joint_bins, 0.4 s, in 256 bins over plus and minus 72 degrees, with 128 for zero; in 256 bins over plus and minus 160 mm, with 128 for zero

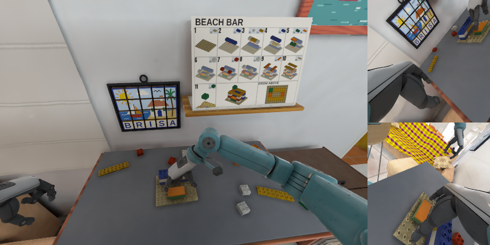R joints 56 36 -54 105 79 -74 -28, 440 -89 69, -7 -1 -100, 12 99 -2, 65, tips 15 -9 124, 15 99 125, 6 44 74. L joints 90 84 -86 129 71 -53 26, 440 301 153, 0 0 -100, -91 42 0, 26, tips 15 -18 124, 15 -75 125, 6 -44 74. Torso joints 274. Base. Head -16 34. Camera 167 -24 548, 80 -23 -56, -28 -96 0

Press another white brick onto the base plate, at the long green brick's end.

117 161 139 142 145 135 112 118 128 133 128 128 117 128 128 128 128 128 128 128 128 128 128 128 68 128 128 128 128 128 128 128 128 128 128 128 128 128 128 128
